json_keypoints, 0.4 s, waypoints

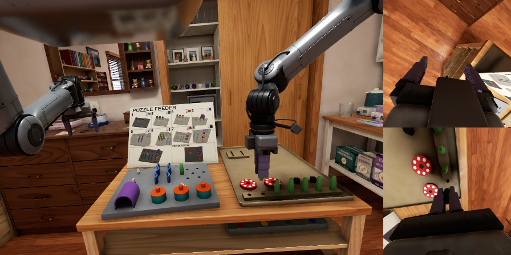R 191 -334 89, 1 0 -100, -100 9 0, 14. L 542 326 193, 28 8 -96, 30 -95 1, 94. Base. Camera -300 -103 361, 97 -6 -23, -8 -99 -8
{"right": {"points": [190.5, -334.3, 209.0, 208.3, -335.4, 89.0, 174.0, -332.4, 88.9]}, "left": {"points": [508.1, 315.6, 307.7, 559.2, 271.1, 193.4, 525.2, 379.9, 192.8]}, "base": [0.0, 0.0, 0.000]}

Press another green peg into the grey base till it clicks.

{"right": {"points": [250.0, -274.1, 231.8, 264.6, -275.0, 111.9, 236.3, -272.6, 111.8]}, "left": {"points": [508.3, 316.1, 308.1, 559.4, 271.7, 193.8, 525.4, 380.5, 193.2]}, "base": [0.1, -0.4, 0.001]}
